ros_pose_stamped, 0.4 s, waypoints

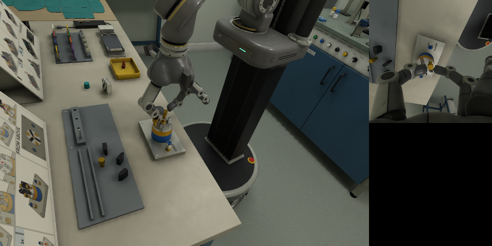R 542 193 938, 0 -1 -100, -100 -8 0, 14, tips 0 -20 158, 30 124 157, 0 17 160, -30 125 157. Base. Camera 841 601 1357, -51 -55 -66, -81 56 16
pose: {position: {x: 0.5419, y: 0.1926, z: 0.9379}, orientation: {x: 0.734, y: -0.679, z: 0.002, w: 0.003}}
gripper: {position: 0.0136}
thumb: {thumb_x: 0.0000, thumb_y: -0.0195, thumb_z: 0.1577}
index: {index_x: 0.0303, index_y: 0.1245, index_z: 0.1567}
middle: {middle_x: 0.0000, middle_y: 0.0174, middle_z: 0.1600}
ring: {ring_x: -0.0303, ring_y: 0.1247, ring_z: 0.1569}
base: {forward: 0.0000, left: 0.0000, turn_left: 0.000}

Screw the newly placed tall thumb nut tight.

pose: {position: {x: 0.5419, y: 0.1926, z: 0.9380}, orientation: {x: 0.733, y: -0.680, z: 0.002, w: 0.003}}
gripper: {position: 0.0000}
thumb: {thumb_x: 0.0000, thumb_y: -0.0175, thumb_z: 0.1578}
index: {index_x: 0.0303, index_y: 0.1242, index_z: 0.1571}
middle: {middle_x: 0.0000, middle_y: 0.0135, middle_z: 0.1603}
ring: {ring_x: -0.0303, ring_y: 0.1248, ring_z: 0.1566}
base: {forward: 0.0002, left: 0.0001, turn_left: 0.000}
